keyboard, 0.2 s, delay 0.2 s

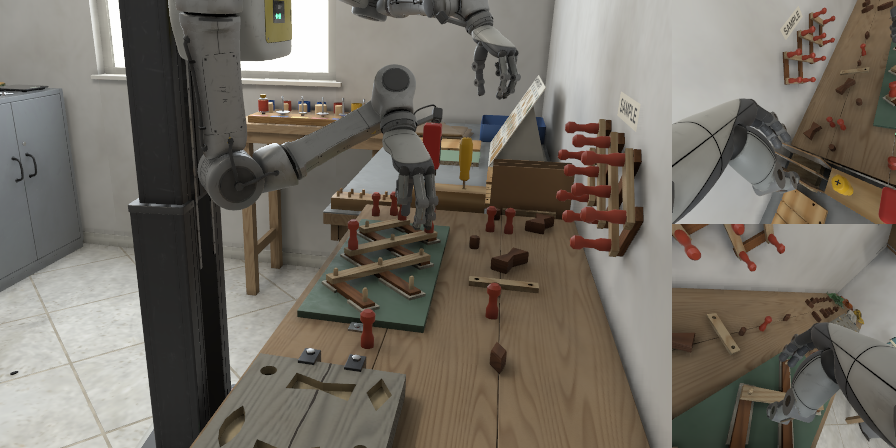R 139 333 1015, -1 100 -4, 19 -4 -98, 65, tips 12 11 134, 26 91 136, 7 92 135, -11 43 71. L 360 167 1429, 0 100 0, -60 0 80, 46, tips 13 -20 134, 26 -82 135, 6 -81 135, -11 -43 71. Camera 1275, 0 33 95, 100 0 0

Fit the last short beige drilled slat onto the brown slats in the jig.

R> d43 f12 s17 i1 e4 l1 L> x1
